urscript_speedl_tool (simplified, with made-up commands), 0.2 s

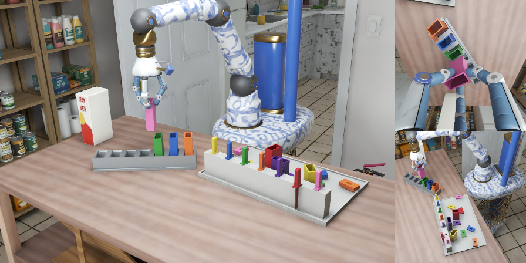R -166 418 1264, -1 100 1, -91 0 -42, 25, tips 0 -21 146, 18 10 146, -18 10 146. Base. Camera 1611, -1 38 92, 100 4 0

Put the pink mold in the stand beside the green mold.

speedl(in_tool([-0.048, 0.079, 0.160, -0.03, 0.00, -0.25]), a=5)
rq_move(235)
set_thumb([0.000, 0.000, 0.000])
set_index([0.000, 0.000, 0.000])
set_middle([0.000, 0.000, 0.000])
set_base([0.000, 0.000, 0.00])
